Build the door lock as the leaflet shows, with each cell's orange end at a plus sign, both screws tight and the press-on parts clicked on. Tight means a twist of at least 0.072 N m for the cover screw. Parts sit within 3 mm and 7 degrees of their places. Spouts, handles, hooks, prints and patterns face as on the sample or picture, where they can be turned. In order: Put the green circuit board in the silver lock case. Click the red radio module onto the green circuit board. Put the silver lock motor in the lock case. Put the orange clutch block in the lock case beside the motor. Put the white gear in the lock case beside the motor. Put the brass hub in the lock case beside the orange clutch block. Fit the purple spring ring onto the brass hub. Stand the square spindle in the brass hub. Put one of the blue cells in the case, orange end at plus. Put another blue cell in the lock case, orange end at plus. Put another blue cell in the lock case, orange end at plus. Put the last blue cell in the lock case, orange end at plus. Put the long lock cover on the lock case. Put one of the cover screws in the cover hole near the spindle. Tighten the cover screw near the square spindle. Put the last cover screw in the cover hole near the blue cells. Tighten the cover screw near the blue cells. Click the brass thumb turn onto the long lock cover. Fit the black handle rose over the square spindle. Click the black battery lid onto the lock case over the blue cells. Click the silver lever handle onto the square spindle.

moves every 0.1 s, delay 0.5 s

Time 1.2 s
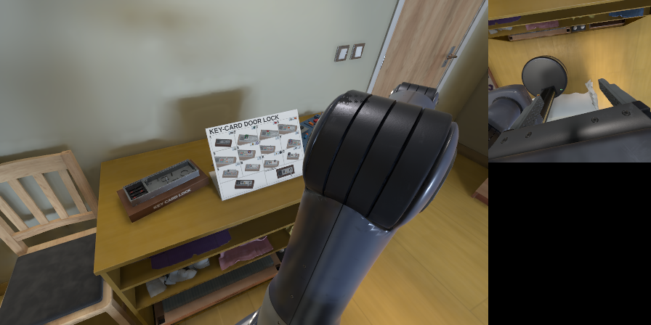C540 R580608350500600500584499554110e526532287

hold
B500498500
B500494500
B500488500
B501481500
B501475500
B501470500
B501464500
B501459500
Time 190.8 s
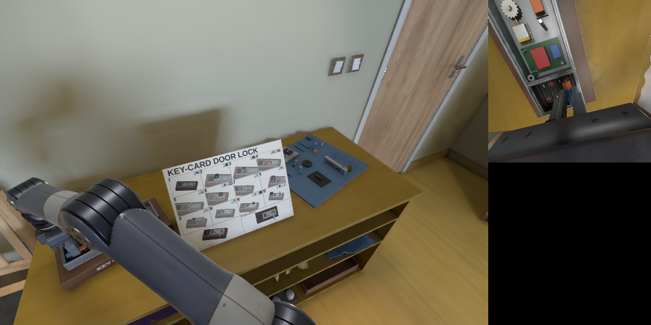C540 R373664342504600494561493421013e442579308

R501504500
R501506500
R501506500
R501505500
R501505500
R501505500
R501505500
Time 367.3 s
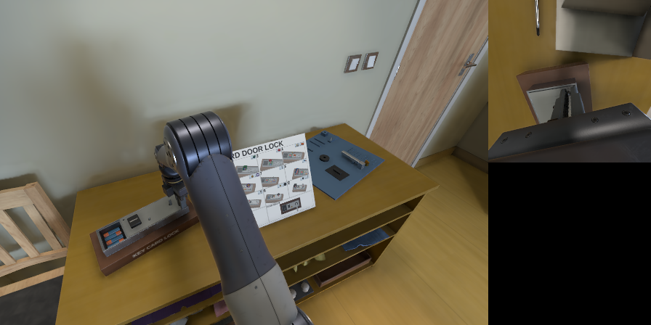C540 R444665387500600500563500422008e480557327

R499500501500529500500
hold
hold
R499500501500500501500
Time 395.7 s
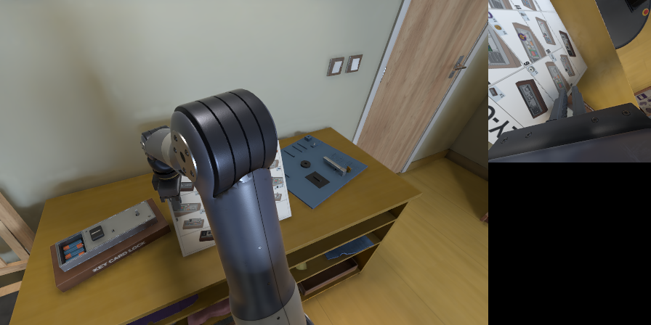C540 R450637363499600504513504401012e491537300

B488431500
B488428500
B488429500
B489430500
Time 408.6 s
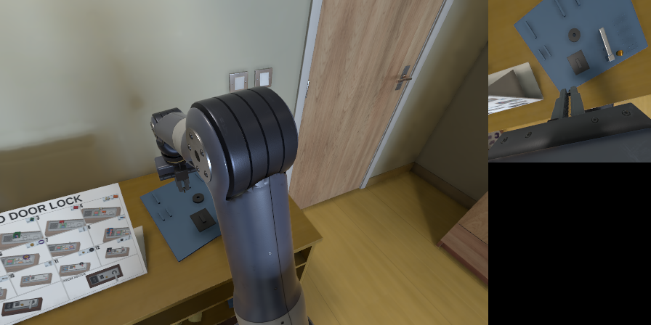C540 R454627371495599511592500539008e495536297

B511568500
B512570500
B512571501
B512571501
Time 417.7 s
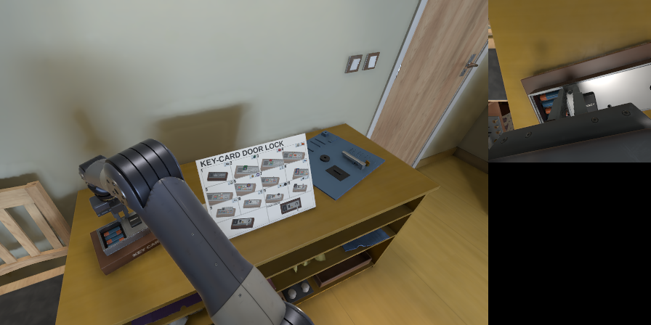C540 R397662372493599509575499566015e459565318

R500499499499458496500
R500499499499458497500
R500499498498463498500
R500498498498470498500
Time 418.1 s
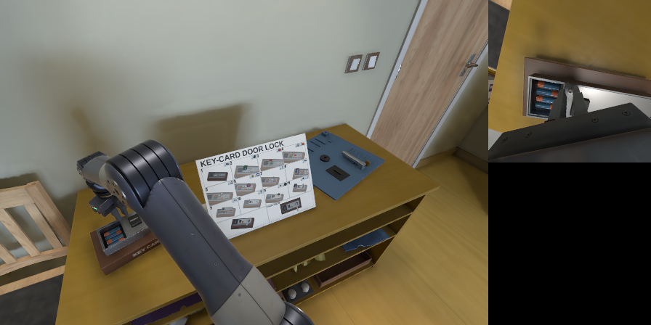C540 R396661372495600506527496596015e458567319

R501498499499478499500
R501499499499486499500
R501499499500493500500
hold
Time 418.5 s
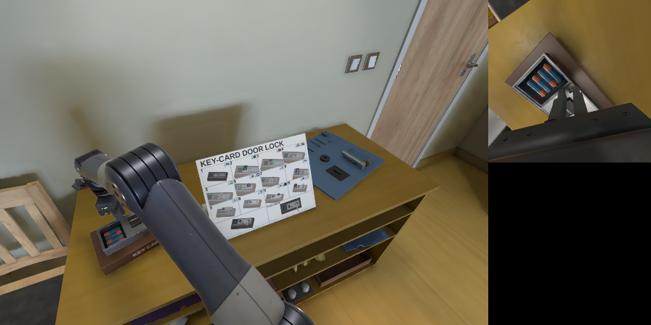C540 R396661372498600503471497596015e457569320

hold
R501499500500500500500
hold
hold
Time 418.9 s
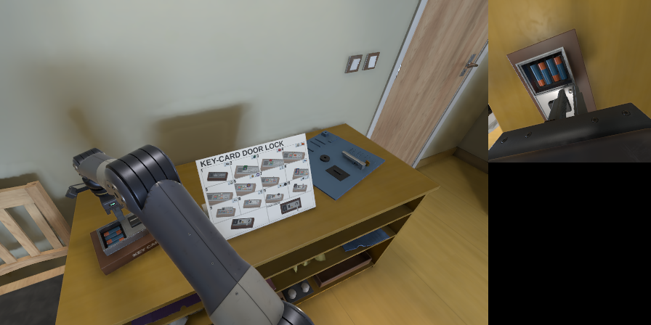C540 R396661371500600500439500579015e456570320

hold
hold
hold
hold
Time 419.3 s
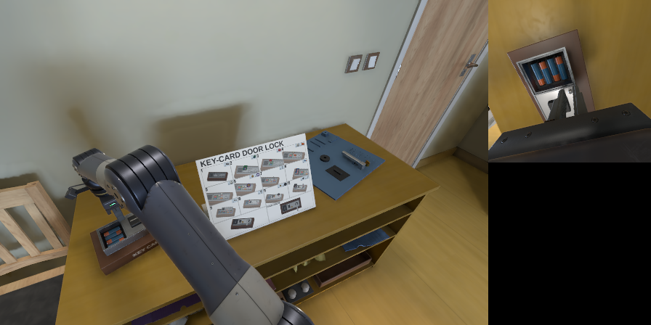C540 R396661371500600500438500579015e456570320

R501501499
R501503499
R501504499
R501504500
R501504500
R502504499
R502504499
R501503499
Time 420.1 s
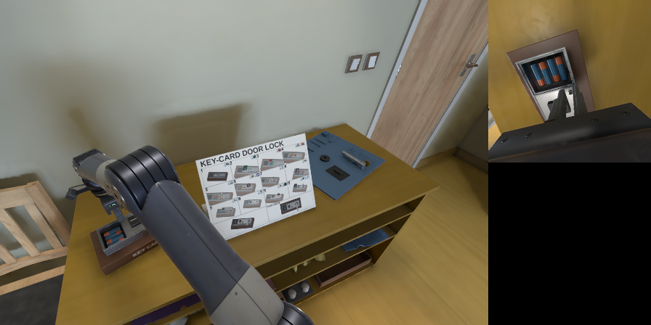C540 R396662371500600500438500579015e456571320

hold
hold
hold
hold
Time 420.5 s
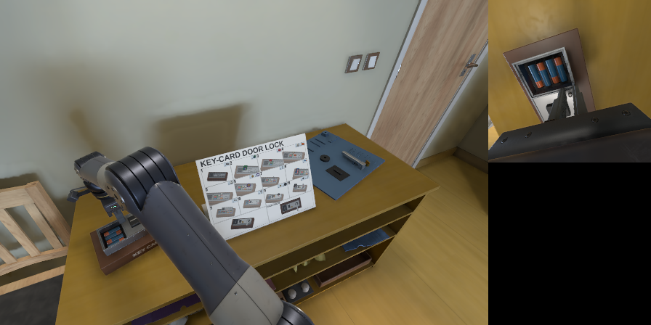C540 R396664371500600500438500579015e455571321

R500500501500524500494
R500500502500548500500
R501500503500556500496
R502500503500557500497
R502500502500557500500
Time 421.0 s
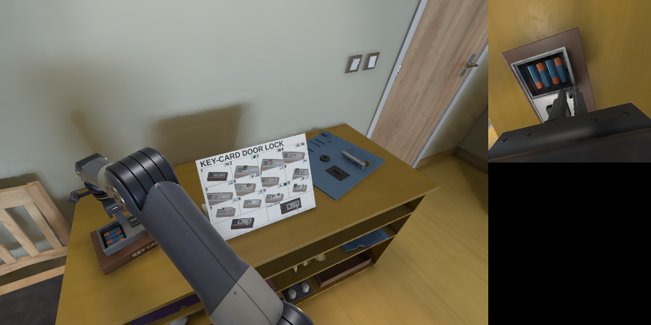C540 R396665371500600500438500579015e455572321

R503500502499557500500
R504500501499557500500
R504500501500557499500
R504500500500558499500
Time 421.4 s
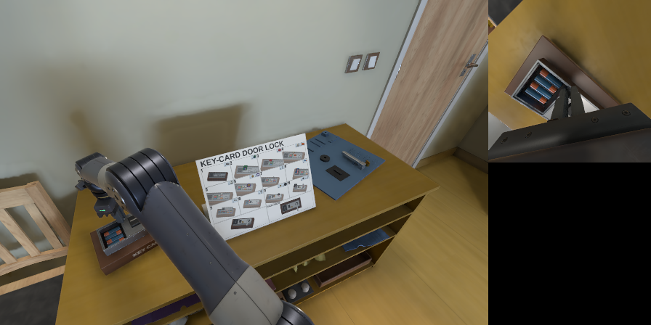C540 R395665372500600500511500599008e455573321

R504500499499558500500
R504500498499556500500
R504500498500552500500
R503500498500534500500
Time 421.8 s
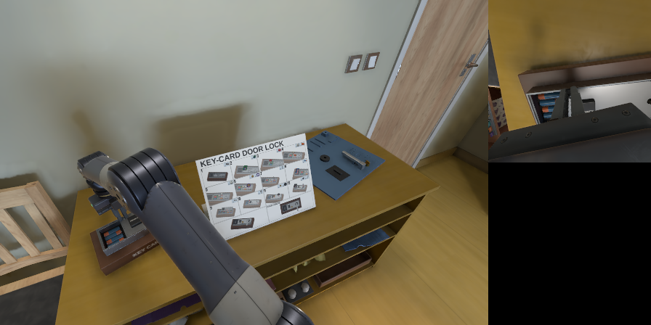C540 R396665373500600501582500557008e455573322

R501500498
hold
hold
R498500498499476500504
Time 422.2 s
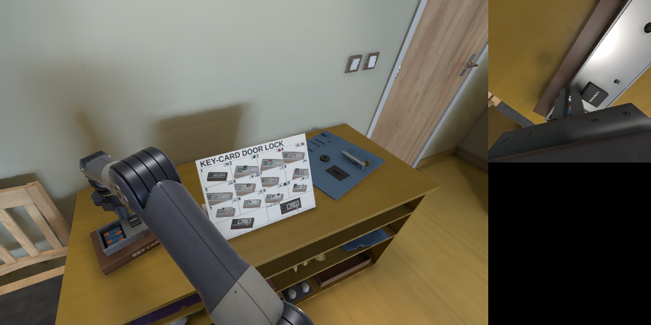C540 R397665374500600501597500476008e456572322

R496500498499453500500
R496500498499445500500
R498500500500443501500
R498500499500443501500
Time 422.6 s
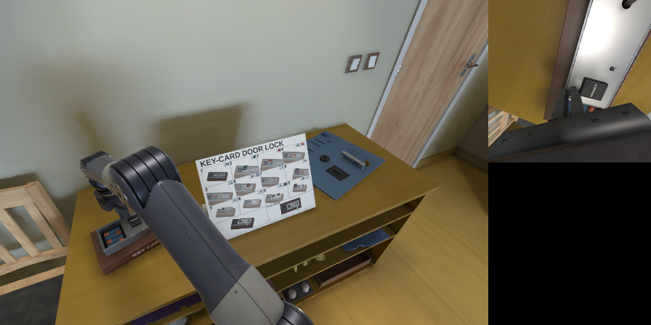C540 R398665374500600501594500466008e456572322

R498500497500443500500
R499500497500445500500
R500500497499445500500
R501500496499445500500
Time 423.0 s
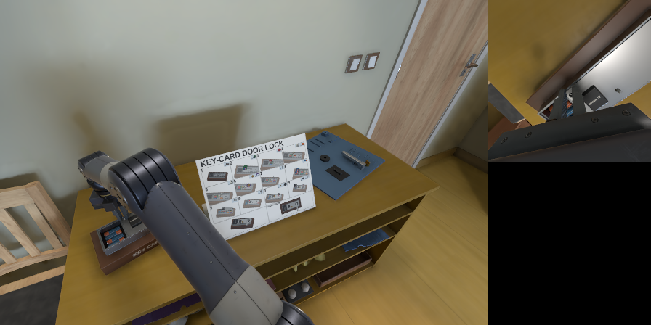C540 R396665373500600500592500539012e455573322

R501500496500444501500
R501500496500444501500
R502500496500444500500
R503500497500444500500
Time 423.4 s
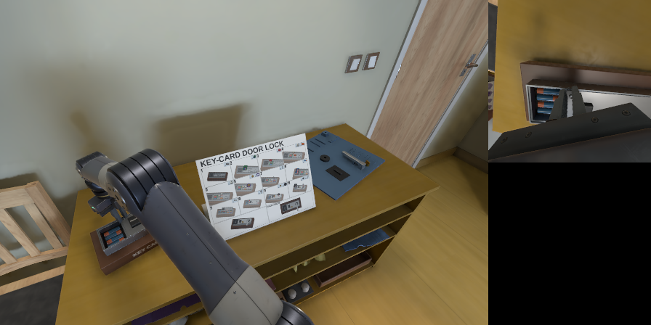C540 R395665373500600500531500595012e454573322

R504500497499448500500
R503500497499467500500
hold
hold
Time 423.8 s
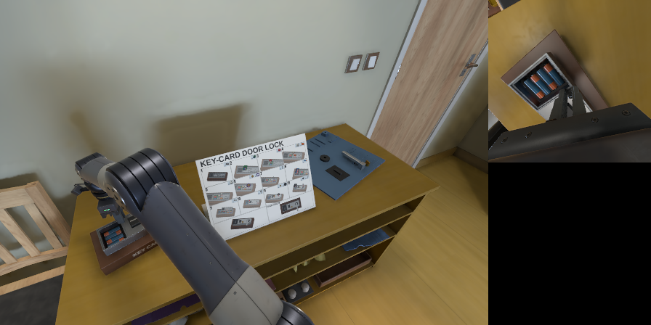C540 R395665371500600500450500587012e455572321

hold
R499500500500524500496
R499500501500547500500
R499500502500555500497
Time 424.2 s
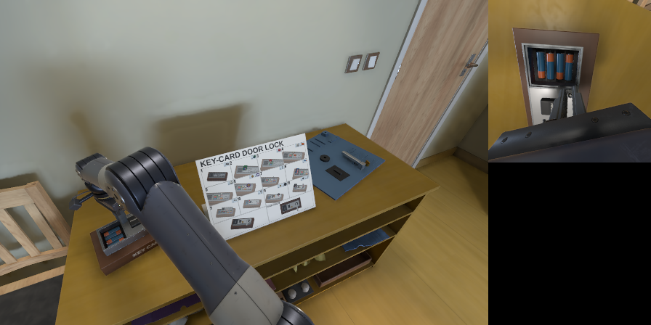C540 R396665371500600500414500552012e455571321

R500500502500556500500
R501500503500556500500
R501500502500556500500
R502500502500556500497
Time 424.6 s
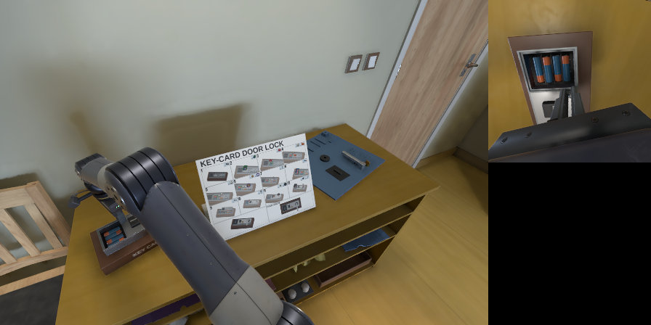C540 R396665371500600500436500577009e455572321

R503500502500556500500
R503500501500556500500
R504500501499556500500
R504500500499557500500
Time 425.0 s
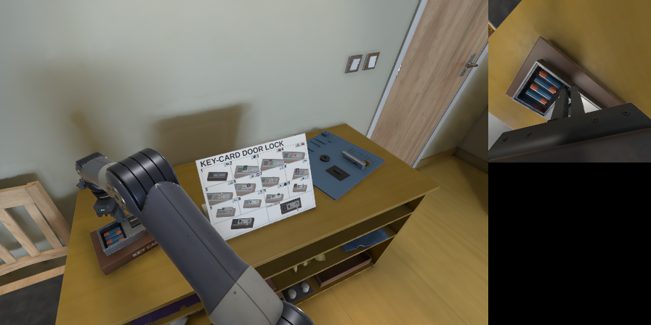C540 R395665372500600500515500599008e455573321

R504500500500557499500
R504500499499556500500
R504500498499552500500
R502500498500533500500
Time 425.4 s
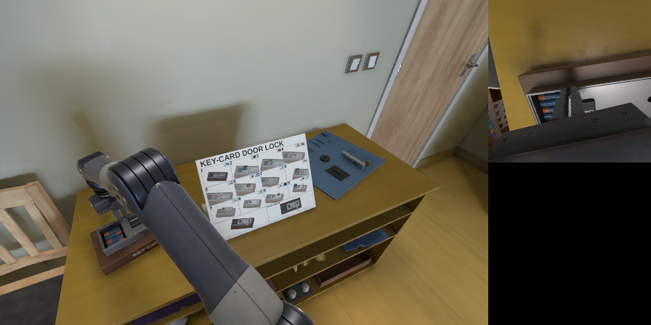C540 R396665373500600501577500563008e455573322

R501500498500512500500
hold
hold
R498500499499477500504
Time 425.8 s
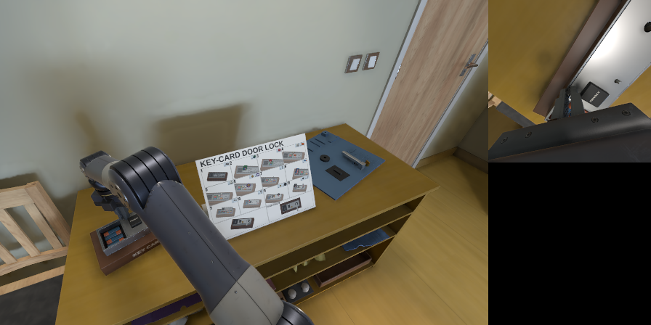C540 R397665374500600500597500476008e456572322

R497500499499453500500
R496500499500445501500
R498500500500444501500
R498500499500443500500
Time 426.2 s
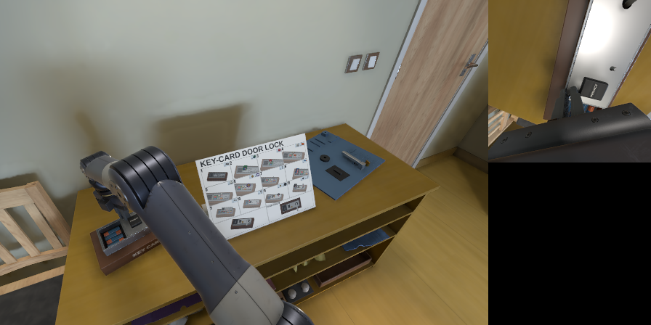C540 R398665374500600501594500466008e456572322

R498500498500444500500
R499500497500444501500
R500500496499444501500
R500500496500445500500
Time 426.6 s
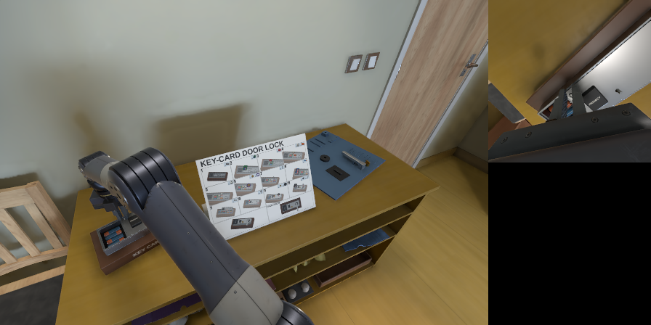C540 R396665373500600500592500540012e455573322

R500500497500445500500
R501500497500444501500
R502500496500444501500
R503500496500444500500
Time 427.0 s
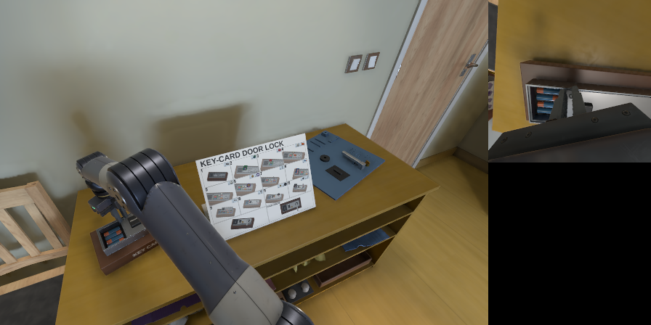C540 R395665372500600500530500595012e455573322

R503500497500448500500
R503500498500468500500
R502500499500489500500
R501500499
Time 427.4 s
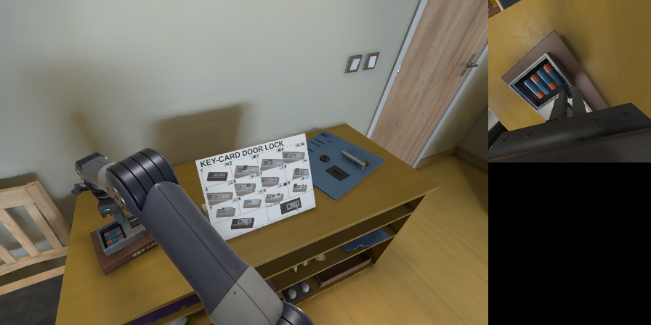C540 R395665371500600500450500586012e455572321

hold
R501500499500504500496
R500500500500524500500
R499500501500545500496
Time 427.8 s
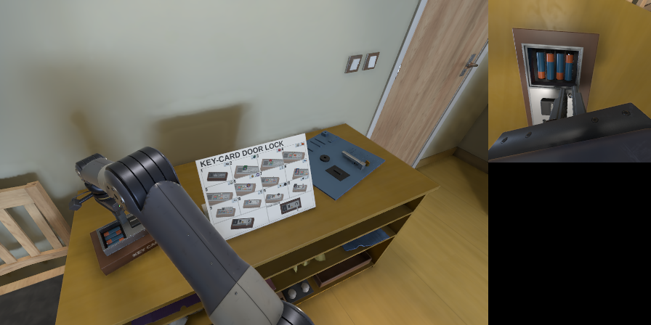C540 R396665371500600500414500552012e455571321

R499500502500555500497
R500500502500557500500
R500500502500557500500
R501500502500556500500
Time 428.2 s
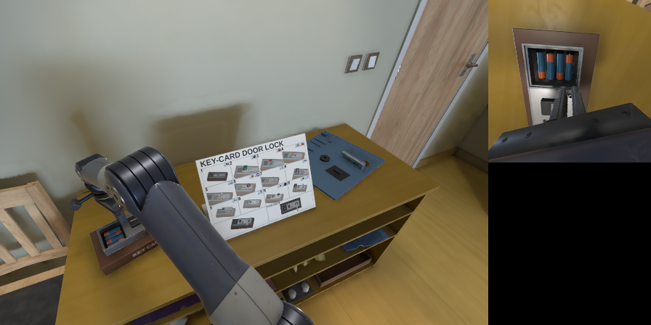C540 R396665371500600500423500563009e455571321

R502500502500556500500
R502500502499556500500
R503500502499556500500
R503500501500557500500
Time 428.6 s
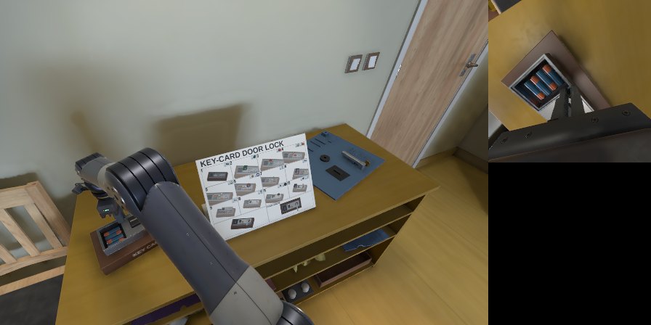C540 R395665372500600500495500600008e455572321

R504500501500557499500
R504500500499556500500
R504500499500556500500
R504500499500553500500
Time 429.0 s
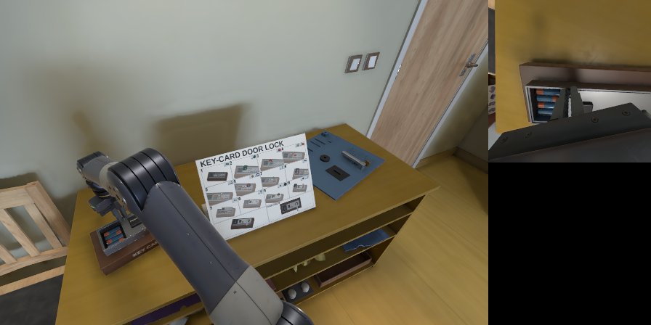C540 R396665373500600500570500571008e455573322

R502500498500533500500
hold
R501500499499502500500
hold
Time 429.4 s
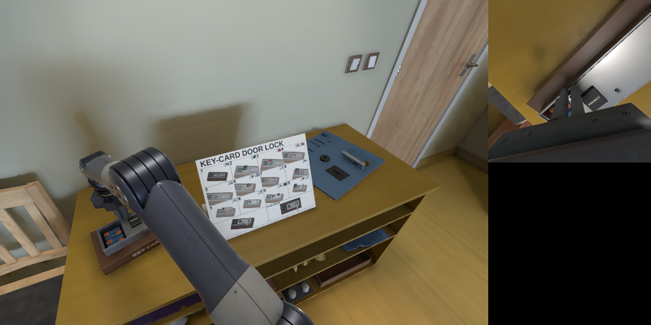C540 R397665374500600500600500495008e456572322

hold
R499500499500477500504
R497500499500454500500
R496500499499445500500
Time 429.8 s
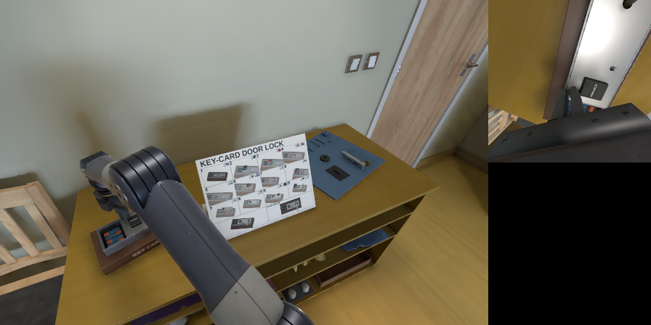C540 R397665373500600500594500466008e456572322

R498500500499444500500
R498500499500443501500
R498500498500444501500
R499500497500444500500
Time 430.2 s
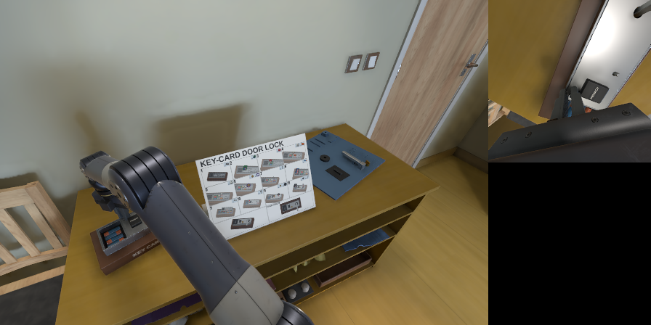C540 R397665373500600500600500499012e455572322

R499500497500444500500
R500500497500444501500
R501500496499444501500
R502500496499444500500
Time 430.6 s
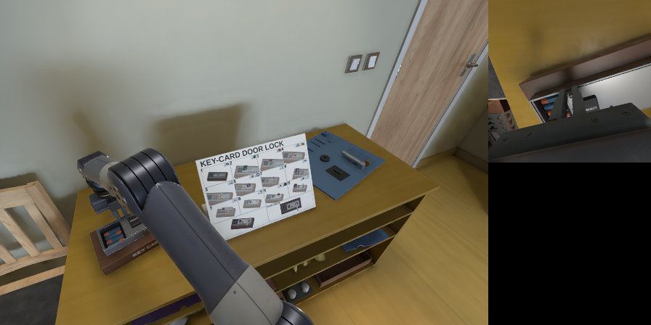C540 R396665373500600500575500566012e455573322

R502500497500444500500
R502500497500445501500
R503500497500448501500
R503500497500467500500
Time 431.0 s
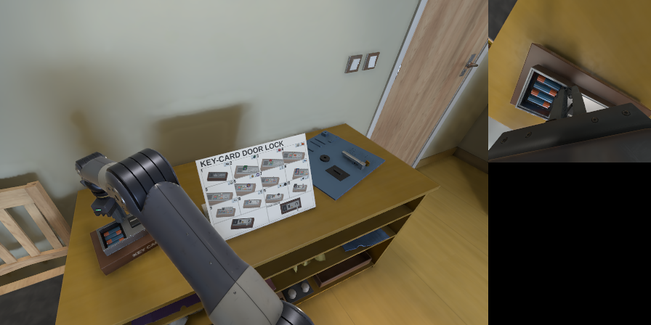C540 R395665372500600500490500599012e455573321

R502500498500488500500
hold
hold
R500500500500524500496
